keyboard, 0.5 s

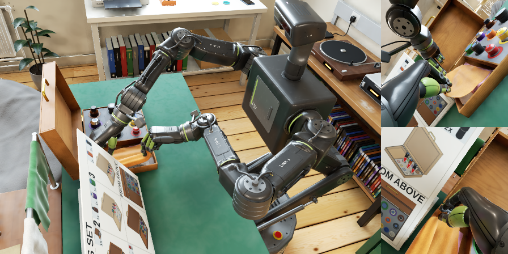R -214 782 637, -1 97 -24, -87 -12 -47, 0, tips 15 42 125, 24 50 126, 6 49 126, -10 43 56, -22 41 51. L -84 776 680, -51 82 -23, 85 52 -6, 0, tips 16 -43 126, 25 -51 126, 7 -50 127, -10 -43 56, -22 -42 51. Base. Camera 1635, 5 69 72, 100 -8 0

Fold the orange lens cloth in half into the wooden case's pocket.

R> a1 f1 w3 q1 L> a1 f1 w3
